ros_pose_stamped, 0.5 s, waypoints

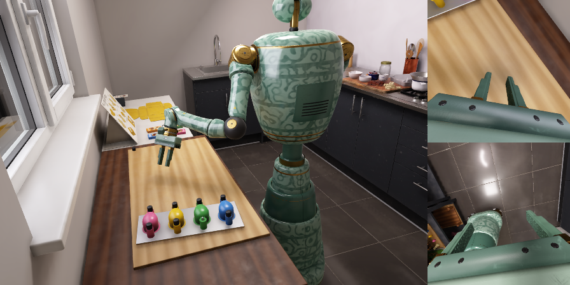R 434 -279 104, 0 0 -100, 0 -100 0, 110. L -30 638 95, -34 36 -87, 73 68 -1, 32. Base. Camera -1223 703 695, 89 -22 -40, -27 -96 -6
right_pose: {position: {x: 0.4342, y: -0.2789, z: 0.1040}, orientation: {x: 1.000, y: 0.000, z: 0.000, w: 0.000}}
right_gripper: {position: 0.1100}
left_pose: {position: {x: -0.0299, y: 0.6378, z: 0.0951}, orientation: {x: -0.389, y: -0.885, z: -0.097, w: 0.237}}
left_gripper: {position: 0.0317}
base: {forward: 0.0000, left: 0.0000, turn_left: 0.000}

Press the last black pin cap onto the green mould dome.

left_pose: {position: {x: 0.1584, y: 0.6974, z: 0.0934}, orientation: {x: -0.596, y: -0.764, z: -0.150, w: 0.198}}
left_gripper: {position: 0.0316}
base: {forward: 0.0001, left: 0.0000, turn_left: 0.000}
